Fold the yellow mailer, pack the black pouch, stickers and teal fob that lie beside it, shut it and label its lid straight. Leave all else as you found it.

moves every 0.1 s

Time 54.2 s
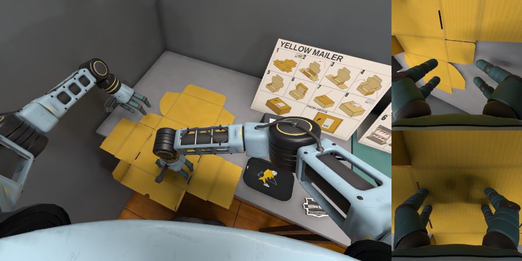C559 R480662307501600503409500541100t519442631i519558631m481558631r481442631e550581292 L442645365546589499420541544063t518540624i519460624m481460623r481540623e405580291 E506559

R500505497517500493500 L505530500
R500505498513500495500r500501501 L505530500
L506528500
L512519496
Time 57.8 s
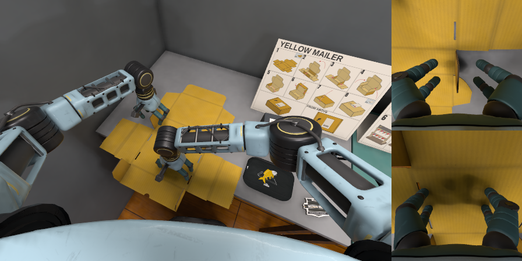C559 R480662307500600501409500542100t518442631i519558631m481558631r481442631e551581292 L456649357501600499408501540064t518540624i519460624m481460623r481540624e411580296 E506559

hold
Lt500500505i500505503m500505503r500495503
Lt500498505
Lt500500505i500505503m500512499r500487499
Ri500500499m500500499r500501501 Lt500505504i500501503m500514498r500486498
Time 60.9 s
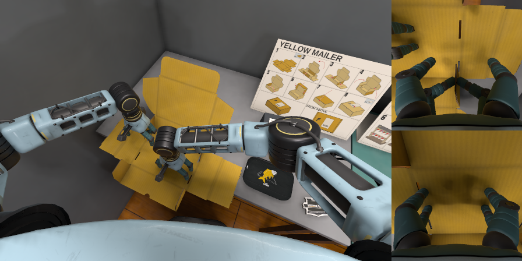C559 R480662307500600501409500541100t519442631i519558631m481558631r481442631e550581293 L448650334500600500408501540093t518563631i519454631m481493622r481507621e394578284 E506559

Rr500502502 L499523483
Ri500501500 L500523489
Rt500503501 L501521493
L501516497
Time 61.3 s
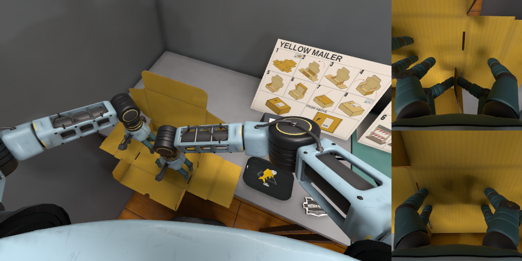C559 R480662308500600501409500541100t519442631i519558631m481558631r481442631e550581293 L448656330501600499408501540093t518563631i519454631m481492622r481507621e394579282 E506559

hold
hold
hold
R507503491503501503500t500496501i500507500m500507500r500495501 L500511502
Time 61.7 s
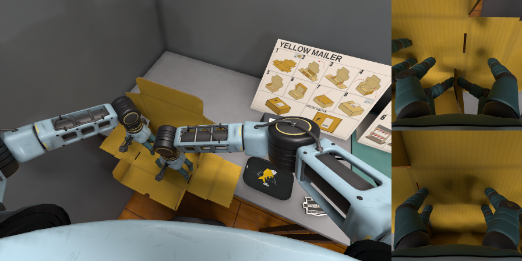C559 R480662308500600501409500541100t519442631i519558631m481558631r481442632e550581293 L448658330501600500408501540093t518563631i519454631m481492621r481506621e394580282 E506559

R513491482506501506500t500493501i500511499m500510499r500492500 L500516502
R520476470510502510500t500491500i500511499m500510499r500490499 L500520501
R523463460513502513500t500493499i500505499m500504499r500488497e554487507 L502519499
R517465449513504509500i500500501r500495498e534491504 L502514498
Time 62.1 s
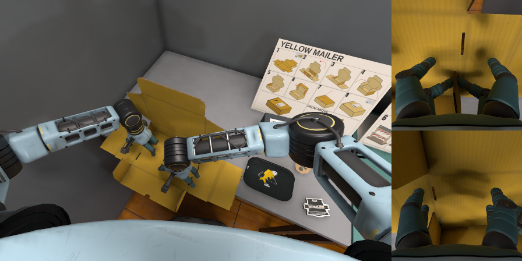C559 R485655299492599511410488542112t519433631i519569630m481568630r481433631e561579293 L448661330501600499408501540093t518564631i519455631m481493621r481506620e395581281 E506559

R505479441512505504500t500500499i500497501m500498501r500499500e506501499
R493502438512506500500r500501500e480516492 Lt501498501i500498500
R484520439513505501500t500501500e466527485 Li500495500
R483532443518503506500r500501500e465532480 Lt501496502i500494500
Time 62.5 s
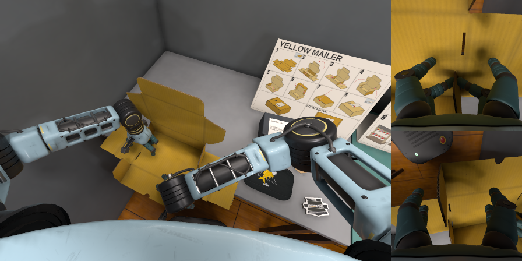C559 R484655281491597525412481544112t519433631i519566631m481566631r481433631e560582293 L448661330501600499408502540092t519564631i519455631m481493621r481506620e395581282 E506559

R485536446523499512500 Lt501495502i500495501
R488537450526496516500
R488538453528494519500e484544459 Li500496501
R487540457526494519500e491549448
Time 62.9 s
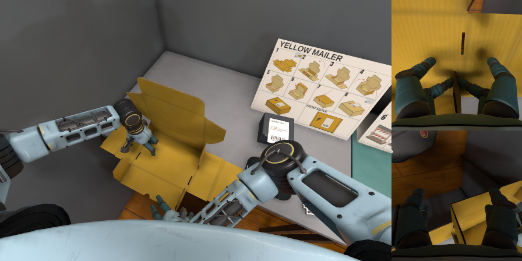C559 R479667267476584549416457533112t519434631i519566631m481566631r481434631e551593284 L448661331501600499408501540092t519563632i519455631m481492621r481506620e395581282 E506559

R485541464523495516500e496549441
R485539484512499508500e501539449
R487534506502503500500e505526462
R495520525496504496500e515515479
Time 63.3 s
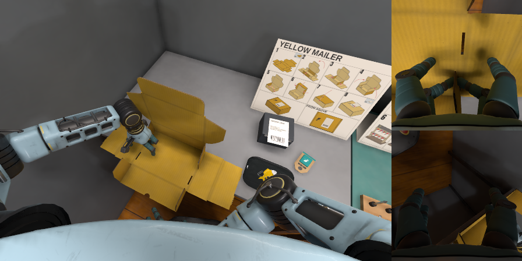C559 R474678263469574560420446526112t519434631i519566631m481566631r481434631e550606269 L448661331501600499408501540092t519563632i519455631m481492621r481506620e395581282 E506559

R501504534495504497500e520505495
R499482535495502500500
R490464533495501503500
R477457535493501505500
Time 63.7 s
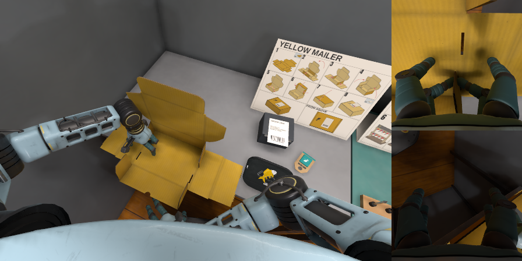C559 R472673272470577556421448531112t519434631i519566631m481563632r481434631e555606269 L448661331501600500408501540093t520563632i519453631m481493621r481506620e395581283 E506559

R466458540491501507500
R461464543488501509500m500504498 L500507497
R462470543485501510500m500505498e493484521 L500503496
R472475542483502510500m500506497e498483521 L500499496
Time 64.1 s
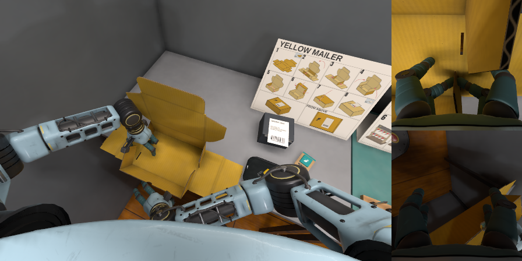C559 R461663283465581546425446538112t519434631i519566631m481563632r481434631e554602274 L448661330501600499408501540093t520562632i519452631m481492621r481507621e395581282 E506559

R483480538481503508500m500507497 L501497496t499502499i500502499
R492486527485503506500m500506497 L501496496500499500500t498503498i500505499
R498491516m500505498 Lt497505498i500503500
Lt498502498
